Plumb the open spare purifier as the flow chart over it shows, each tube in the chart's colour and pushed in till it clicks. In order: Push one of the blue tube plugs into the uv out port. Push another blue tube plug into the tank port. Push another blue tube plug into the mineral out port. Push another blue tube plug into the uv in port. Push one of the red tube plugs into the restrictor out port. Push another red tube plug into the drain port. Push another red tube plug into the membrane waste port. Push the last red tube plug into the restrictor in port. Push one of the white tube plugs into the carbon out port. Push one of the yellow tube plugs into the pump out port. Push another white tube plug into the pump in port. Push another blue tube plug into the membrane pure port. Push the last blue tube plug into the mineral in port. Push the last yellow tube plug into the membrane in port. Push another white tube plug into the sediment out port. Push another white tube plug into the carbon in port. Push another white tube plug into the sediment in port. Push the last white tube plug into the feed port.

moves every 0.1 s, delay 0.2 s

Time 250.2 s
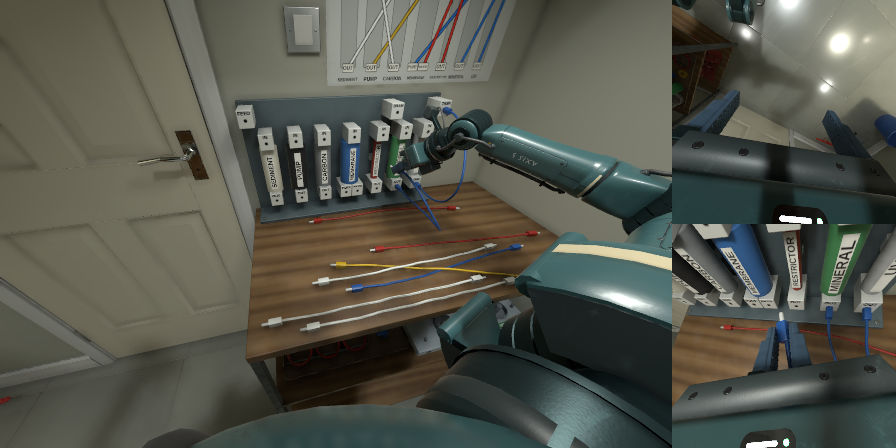C538 R544568400461566564586500551016e610544306 L383565231501600500417501444110e382539162 E466538

R545476518500512500500e498499503
R544477520500512500500
R539480523500510500500
R521490528500507500500
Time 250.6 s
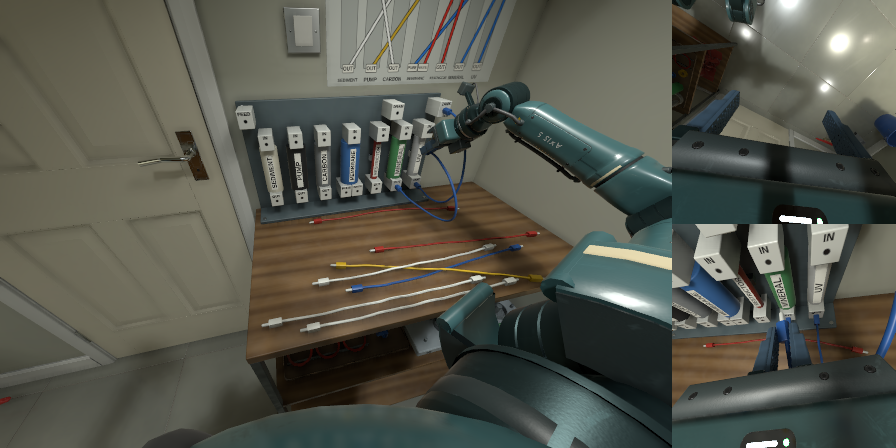C538 R566556408474567570594500534016e610544306 L383566231501600500417501444110e382539162 E466538

R503500531
R494504527
R495503519500501499500
R497500509
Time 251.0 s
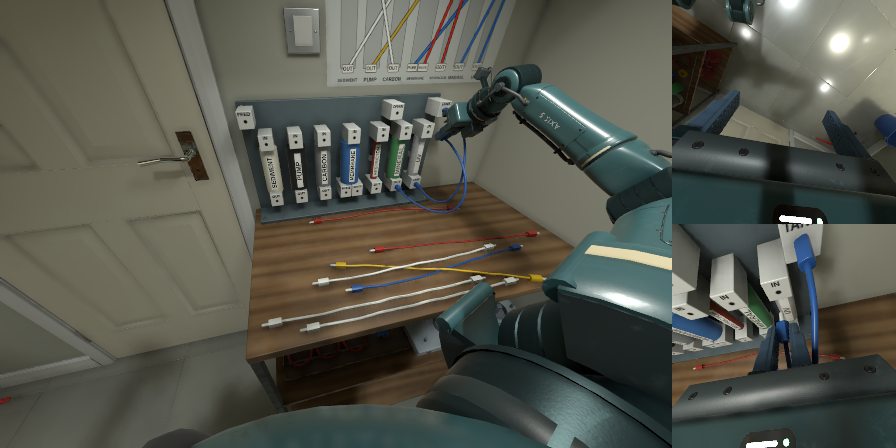C538 R573552419480567572596501526016e606541312 L383566231501600500417501444110e382539162 E466538

R499500503
hold
hold
hold
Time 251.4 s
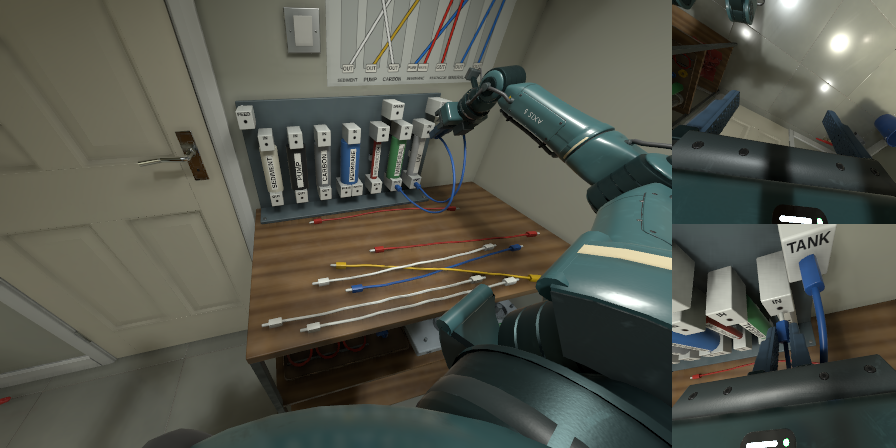C538 R572553424481567572597500525016e602539316 L383566231501600500417501444110e382539162 E466538

hold
R499500501
R499500502
R498500504
R498500507
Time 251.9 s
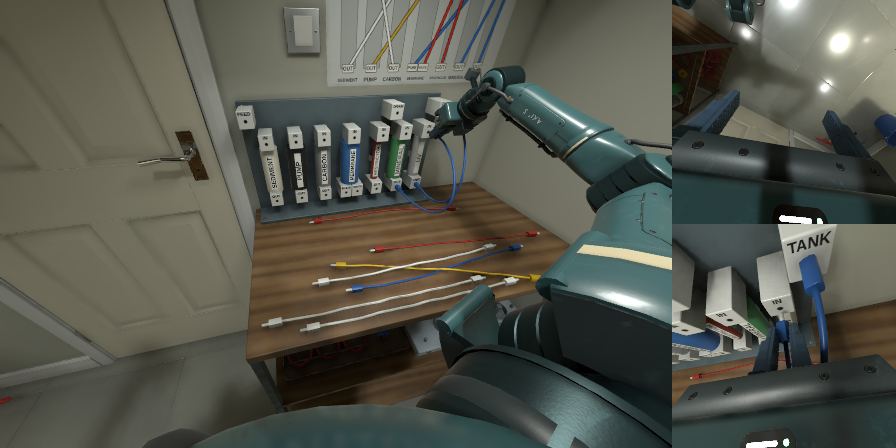C538 R572553424481567572597500526016e602539316 L383566231501600500417501444110e382539162 E466538

R498500509501500500500
R498500509
R498500506
hold
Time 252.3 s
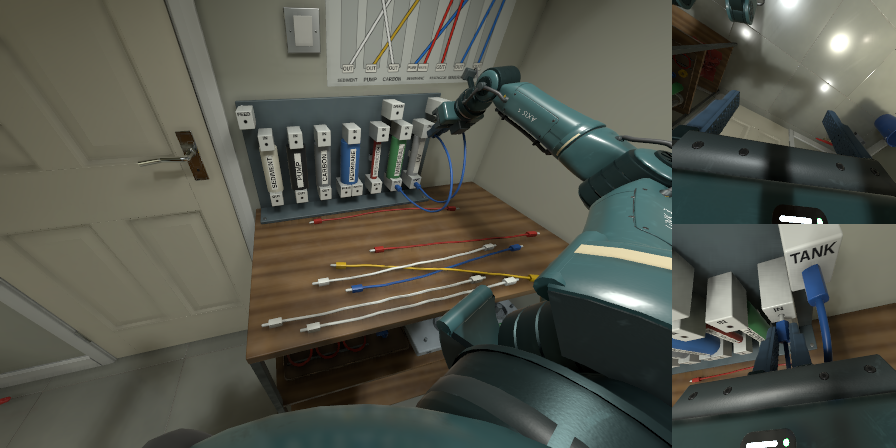C538 R571553427481567572597500526016e600538319 L383566231501600500417501444110e382539162 E466538

hold
R498500508
R497500512502500501500
R496500513
